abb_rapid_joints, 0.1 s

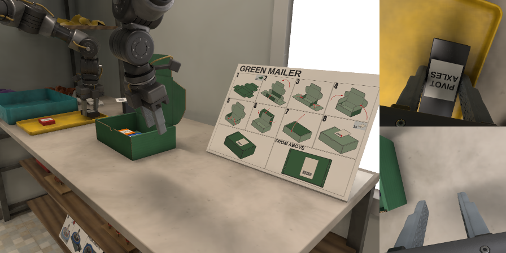R joints 96 43 -115 134 -64 -31 0, 447 -240 140, 34 12 -93, -5 -99 -14, 40. L joints 84 34 -117 66 -67 0 38, 582 425 29, -2 17 -98, 100 7 -1, 42. Torso joints 803. Base. Camera 22 -817 354, 65 70 -29, 73 -69 0
T_ROB_R: MoveAbsJ [95.9,42.6,-114.6,134.0,-63.6,-30.8,-0.2], vmax, fine, tool0;
T_ROB_R: g_MoveTo 40.1;
T_ROB_L: MoveAbsJ [84.2,34.5,-116.9,65.7,-66.9,-0.2,37.9], vmax, fine, tool0;
T_ROB_L: g_MoveTo 41.5;
Set_torso [802.8];
Set_base [0.0,0.0,0.0];

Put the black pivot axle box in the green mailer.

T_ROB_R: MoveAbsJ [95.9,42.8,-114.6,134.0,-63.6,-30.8,-0.4], vmax, fine, tool0;
T_ROB_L: MoveAbsJ [89.2,35.8,-115.3,73.1,-71.9,-0.9,39.1], vmax, fine, tool0;
T_ROB_L: g_MoveTo 36.8;
Set_base [0.1,0.0,0.0];
